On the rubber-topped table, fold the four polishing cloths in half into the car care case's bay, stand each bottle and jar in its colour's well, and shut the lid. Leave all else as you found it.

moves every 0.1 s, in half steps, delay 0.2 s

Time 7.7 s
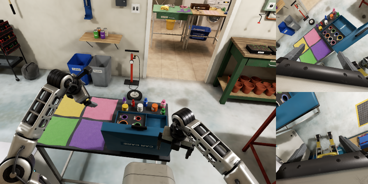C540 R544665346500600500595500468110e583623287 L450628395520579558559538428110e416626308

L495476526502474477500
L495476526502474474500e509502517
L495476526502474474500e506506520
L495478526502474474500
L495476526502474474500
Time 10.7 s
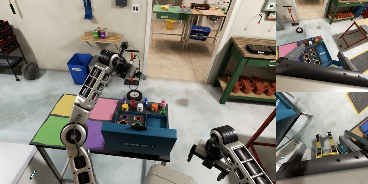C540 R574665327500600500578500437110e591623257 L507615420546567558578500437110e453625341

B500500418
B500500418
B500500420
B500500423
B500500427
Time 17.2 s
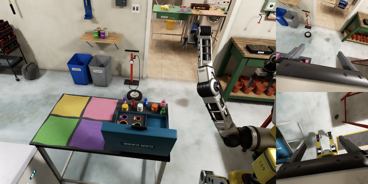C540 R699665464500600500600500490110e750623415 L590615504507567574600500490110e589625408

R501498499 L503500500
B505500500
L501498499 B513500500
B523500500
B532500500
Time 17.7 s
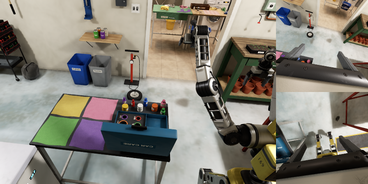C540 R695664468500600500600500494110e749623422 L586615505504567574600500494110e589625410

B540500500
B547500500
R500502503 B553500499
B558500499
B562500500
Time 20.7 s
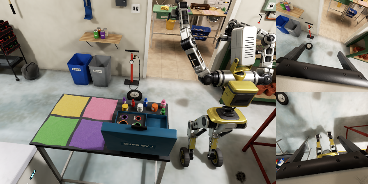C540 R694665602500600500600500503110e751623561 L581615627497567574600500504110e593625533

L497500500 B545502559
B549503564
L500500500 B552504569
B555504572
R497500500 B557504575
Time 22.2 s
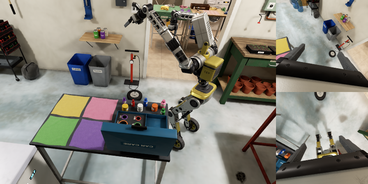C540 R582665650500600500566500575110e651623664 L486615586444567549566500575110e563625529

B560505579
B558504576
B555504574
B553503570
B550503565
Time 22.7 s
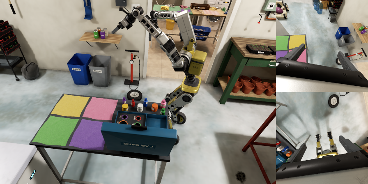C540 R536665643500600500540500592110e598623677 L464615553432567530540500592110e555625522

B546503560
B542502556
L500498500 B538502551
B534501545
R501500501 B529501539
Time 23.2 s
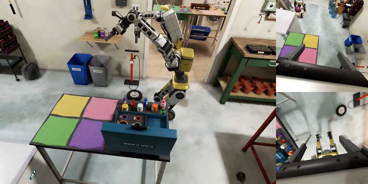C540 R502665628500600500517500598110e555623675 L454615523427567513517500599110e550625515

B524501532
B520501526
L501500501 B515500520
B510500513
R500500503 B505500506
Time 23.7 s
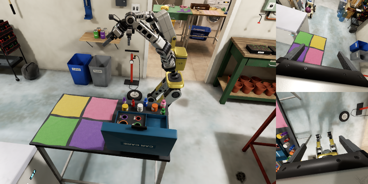C540 R485665615500600500504500600110e531623670 L452615505426567502503500600110e547625510

L501498501
R501500501
hold
hold
hold
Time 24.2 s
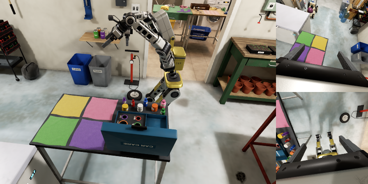C540 R482665613500600500501500600110e527623669 L452615502426567500501500600110e547625510

R522530494499492504489
R546558489499484510478
R559568487497482511500
R558568486497482511489e519492526
R556570484499482510500e519492518
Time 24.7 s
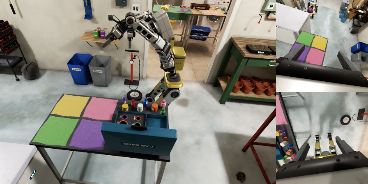C540 R489673612495600499494500600088e528622673 L452615502426567500501500600110e547625510

R556570487499482510489e513494512
R558568486497480511500e510496507
R558568486497480511489e510494498
R556568484499482510500e510492490
R552564486497482509500e508490483
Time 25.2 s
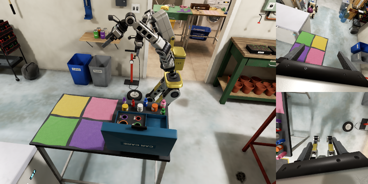C540 R504691608485599496476500597056e532621678 L452615502426567500501500600110e547625510

R532540492e505494489
R513514498499496501500e501498496
hold
hold
hold
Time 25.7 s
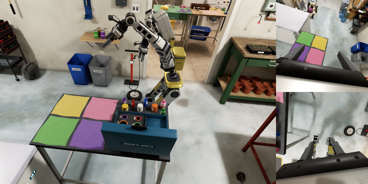C540 R513702606480598493466500594055e534619675 L452615502426567500501500600110e547625510

L503500497
L507500493504498501500
L514498483507494501500
L522498474511492503500
L530500465517490502500
L537504458520488502500
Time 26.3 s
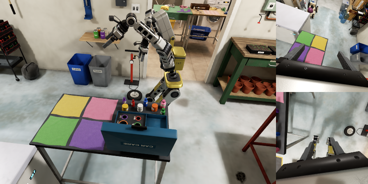C540 R513702606481598493466500594055e534619675 L453615501425566501499498600110e548625508

L543506455524486501500
L548510452528484502500
L552516448533482503500
L554522446538484503500
L555530450542484502500
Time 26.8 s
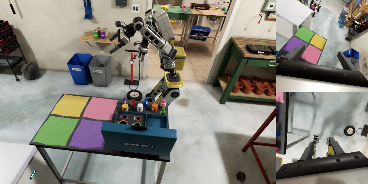C540 R513702606481598493466500594055e534619675 L463616490423564505487478597110e557629500

L553538456545486502500
L550546465550488500500e544556459
L543552475552490497500
L535556489555494497500
L527560503556500496500
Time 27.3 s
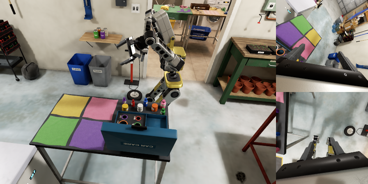C540 R513702606481598493466500594055e534619675 L478624477421558519476441577110e569642488

L518560519558504494500
L508556538555510491500
L496558554552514489500e480586478
L482570563548516482500e468586484
L462592572537518475500e446584493
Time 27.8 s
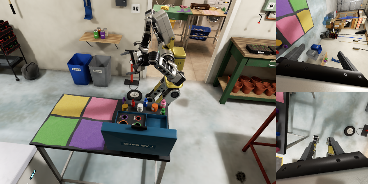C540 R513702606481598493466500594055e534619675 L484640480423544547472412538110e572665478

L447608582525520468500e434578500
L442612594515522464500e425564509
L444600609505526466500e417548518
L450590629496528469500e413540525
L457576641491528472500e412530532
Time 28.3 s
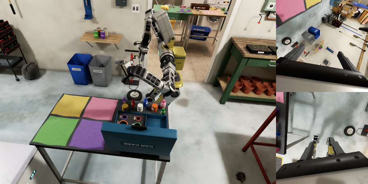C540 R513702606481598493467500594055e534619675 L473664500444543571454413516110e558686477

L469564649485530475500e409514538
L482552650478530479500e412502544
L493544647473528482500e416490548
L504536641468526487500e422478550
L512532633466526492500e427470554
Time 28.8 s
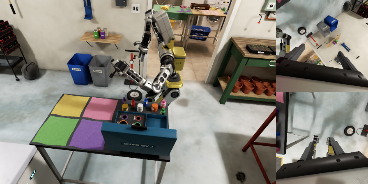C540 R513702606481598493467500594055e534619675 L463684538478561576441429539110e533692487

L519530620462524497500e432462557
L523528604459520500500e439456558
L525526590458518504500e449452559
L525524576459516508500e458452556
L523522560461512510500e468450552
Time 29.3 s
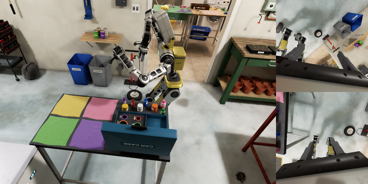C540 R513702606481598493467500594055e534619675 L467693572498585553449453572110e514684502

L520520549462510511500e473448552
L518520539465508511500e480452547
L516516529468506514500e484456546
L512512519471506514500e490460540
L509510514475504512500e494464533
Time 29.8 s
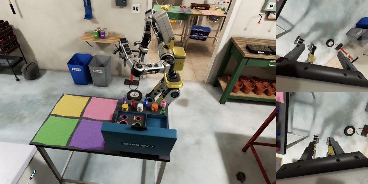C540 R513702606481598493467500594055e534619675 L473699588494598520462479590110e505670516

L506510511479502511500e497470527
L504508507482502510500e498476523
L504504504486502509500e498482520
L503502503490502505500
hold
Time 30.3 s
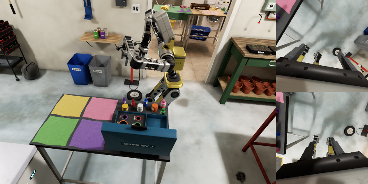C540 R513702606481598493467500594055e534619675 L475702592483598497466497594110e503661525

hold
hold
hold
B503500500
B511500500
B523500500
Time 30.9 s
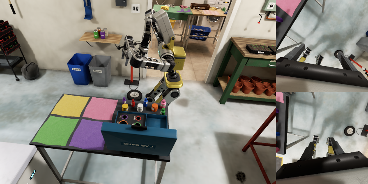C540 R513702606481598493466500594055e534619675 L475702592481598493467500594110e503660527

L496502499500500500500 B534500500
B544500499
B553500499
B560500500
B564500500
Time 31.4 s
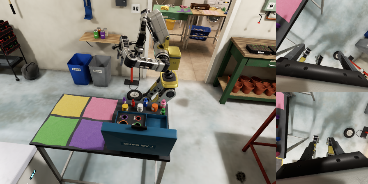C540 R500702606480598493467500594055e520619675 L462702592480598493467500594110e489660527

B566500500
B566500499
B565500499
B562500499
B556500500
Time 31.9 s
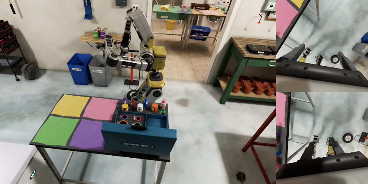C540 R465702606481598493467500594055e486619675 L427702593481598493467500594110e455660527

L501500501 B549500500
B540500500
B530500500
B518500500
B507500500
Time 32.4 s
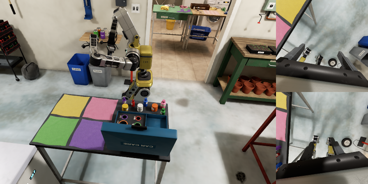C540 R436702607481598493467500594055e457619676 L398702594481598493467500594110e426660528

B502500504
B503500512
B507500522
B510500532
R499500499 L499500499 B513500540
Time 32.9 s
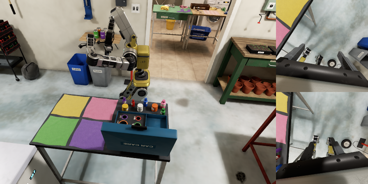C540 R431702606481598492465500594055e451619675 L394702592481598493466500594110e422660527

L500500497 B516501548
B518501555
B520501561
B521501567
B523502572
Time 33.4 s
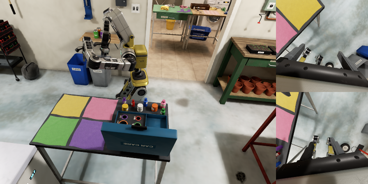C540 R425702594482598490451500587055e434619666 L390702575482598490451500587110e429660515

L501500499500498500500 B524502577
B525502580
R501500499 B526502582
B526502582
B526502582
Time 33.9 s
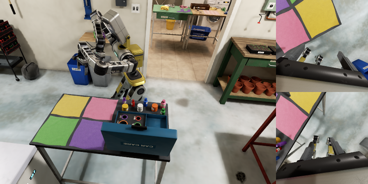C540 R419702572486598485429500571055e408619644 L391702544485598485429500570110e444660497

B525502581
B525502580
B524501576
B523501572
B521501567
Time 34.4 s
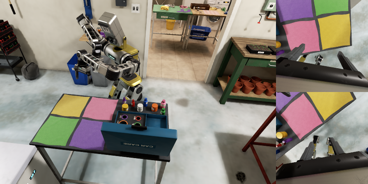C540 R420702547491598481411500546055e388619612 L401702511490598482411500546110e466660482

B519502561
B517501554
R499500501 B515501547
B512500539
L499500501 B509500530
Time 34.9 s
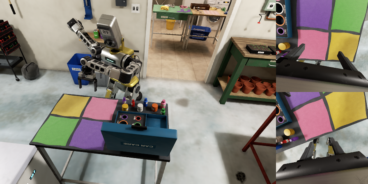C540 R426702527495598480403500523055e379619583 L417702489495598480403500523110e487660476

B507500521
B504500512
L497500500500502500500
hold
hold
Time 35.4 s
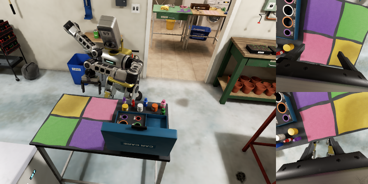C540 R429702520498598480401500513055e377619570 L424702480497598480401500513110e495660475

hold
hold
hold
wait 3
R501512499 L500512500500500500491
R503528500 L503528500500500500482
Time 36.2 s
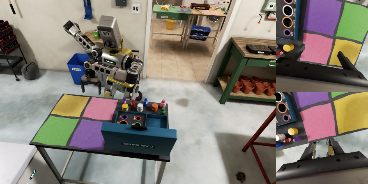C540 R429702520498598479401500513055e377619570 L424702481497598480401500514110e495660475

R504550498500498500500 L507550498500498500500
R508568497 L510568498500498500491
R510586495500498500500e543508455 L511586497500498500500
R510596495e557510449 L511596497500498500490
R511602497500498500500e568516443 L513602498500498500500
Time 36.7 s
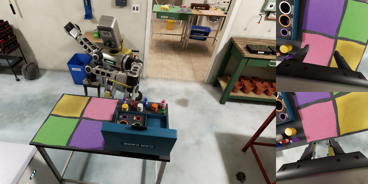C540 R431712520498598479401500512055e380620565 L425712480497598479401500513083e496665474

R511602497e578522441 L513604498500498500491
R508600497500498500500e569534439 L511600497500496500500
R508592497500498500500e539552435 L510592498500498500491
R507578498500498500500e508560439 L506578500
R504562498e490560447 L503564500
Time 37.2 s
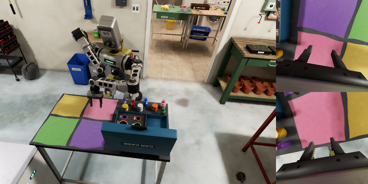C540 R433739519498598480401500511055e398626549 L428739480498598479401500510064e499678472

R501546499e480552460 L503546500
R501534499e476546470 L500534500
R500526497e480536478 L500526500
R499520499e484528485 L500522500
R500516500e484524488 L500516500500498500500
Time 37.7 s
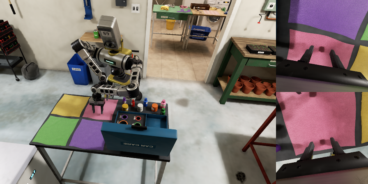C540 R434755519498598480400500510055e396641536 L429755480498598479401500510055e498686472

R500512500e484522491 L500512500
R500508500e484518493 L500508500
Re486514495 L500506500
R500504500
hold
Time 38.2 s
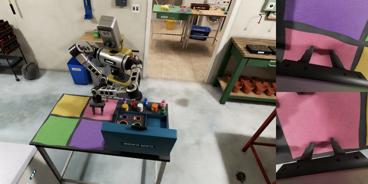C540 R434759518498598480400500510055e392647533 L429759480498598479400500509055e498688472

hold
R500504500500500500490 L500506500500500500490
R500504500500500500490 L500506500500500500490
hold
hold
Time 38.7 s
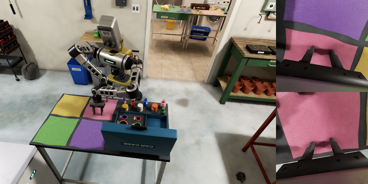C540 R434759518498598479400500510046e391648533 L429759480498598479400500509046e498688472

R499504501500500500493 L500506500500500500492
hold
hold
R500504500
R500504500501500499491 L501506501500500500492
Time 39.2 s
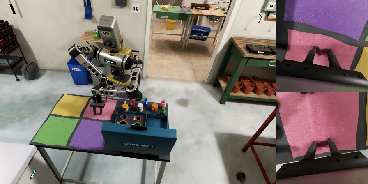C540 R434759518498598479400500510040e391648533 L429759480498598479400500509039e498688472

R500504500501500499490
hold
R501504501500500500504
R501504501500500500495 L500506500503500500492
R500504500
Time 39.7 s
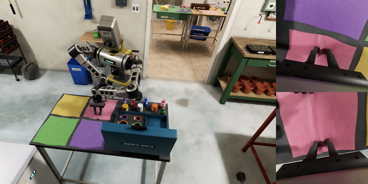C540 R434759518498598479400500510031e391648533 L429759480498598478400500509032e498688472

hold
hold
R500504500501500499490 L500506500500500500493
R500504500501500499490
R501504501501500499503
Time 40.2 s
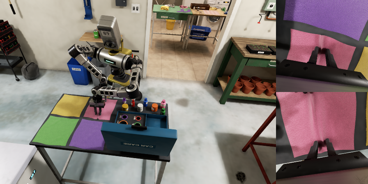C540 R434759518498598479400500510018e391648533 L429759480498598479400500509019e498688472

R501504501500500500494 L500506500500502500491
R501504501500500500490 L500506500500502500491
R501504501501500499493 L500506500
hold
R501504501501500499510
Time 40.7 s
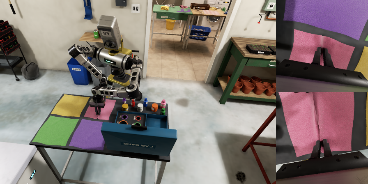C540 R434759518498598479400500510005e391648533 L429759480498598479400500510011e498688472

hold
L500506500500500500503
hold
hold
R499504501500500500493 L500506500500500500494
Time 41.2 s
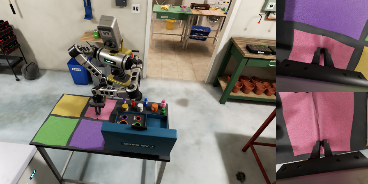C540 R434759518498598479400500510013e391648533 L429759480498598479400500510013e498688472

R499504501500500500493 L500506500500500500494
hold
R500504500501500501495
hold
hold
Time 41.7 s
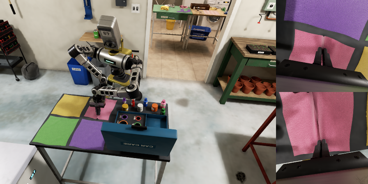C540 R434759518498598479400500510002e391648533 L430759480498598479400500510006e498688472

hold
L497506500501500501490
hold
hold
hold
hold
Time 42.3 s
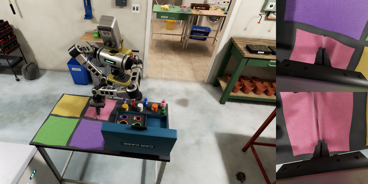C540 R434759518497598479400499510002e391648533 L430759480498598479400500510002e498688472

R497504500501500499510e490508499
R494504500501500499515e482512499
R492504500e483508500
R487504502500500500509
R484504502
R483504503500500500508
